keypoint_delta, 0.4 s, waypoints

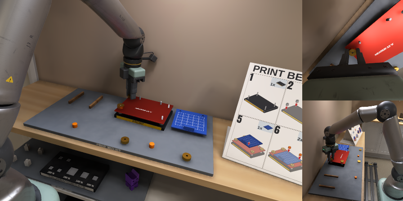R -49 349 701, 0 100 0, 57 0 -82, 22. Camera 1261, 4 46 88, 100 -9 0

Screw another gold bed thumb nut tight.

R499500501534500495467500503
